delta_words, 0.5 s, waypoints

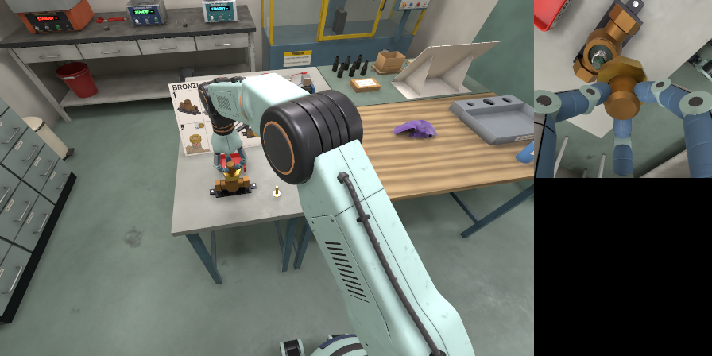R -120 557 508, 0 100 -1, 34 -1 -94, 25, tips 0 -21 145, 17 10 145, -18 10 145. Camera 1534, 0 77 63, 100 0 0

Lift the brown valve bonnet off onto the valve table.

R right 27 down 82 near 60 ccw 2 close 14t500524487i469482478m531483479
